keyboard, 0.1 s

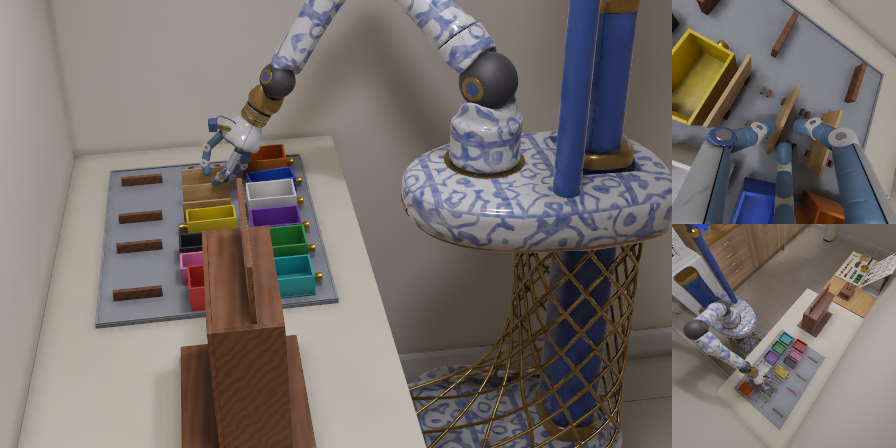R -283 1003 1948, -56 82 -9, -15 0 99, 24, tips 0 -20 146, 17 10 147, -17 10 147. Base. Camera 1871, -1 50 86, 100 3 0

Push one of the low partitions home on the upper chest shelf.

> f5 x6 thumb 0 2 0 index -2 -2 -1 middle 2 -1 0
